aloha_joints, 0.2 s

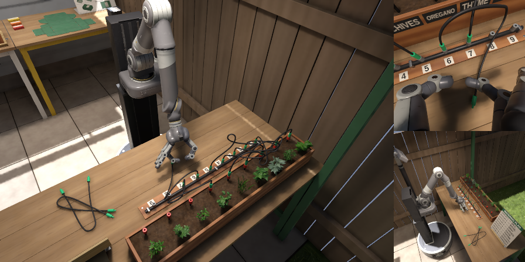R joints -4 31 -5 135 16 -25 104, 581 -30 895, 57 -10 -82, -27 -96 -7, 23, tips 0 -24 158, 30 125 157, 0 22 160, -30 125 157. Torso joints 799. Base. Camera 1258 -405 1873, -59 39 -70, 52 85 4
[-0.068, 0.550, -0.080, 2.360, 0.284, -0.433, 1.808, 0.15, 0.000, -0.024, 0.158, 0.030, 0.125, 0.157, 0.000, 0.022, 0.160, -0.030, 0.125, 0.157, 0.799, 0.000, 0.000, 0.000]

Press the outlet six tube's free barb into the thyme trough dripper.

[0.008, 0.527, -0.082, 2.257, 0.130, -0.064, 1.696, 0.15, 0.000, -0.024, 0.158, 0.030, 0.125, 0.157, 0.000, 0.022, 0.160, -0.030, 0.125, 0.157, 0.799, 0.000, 0.000, 0.000]
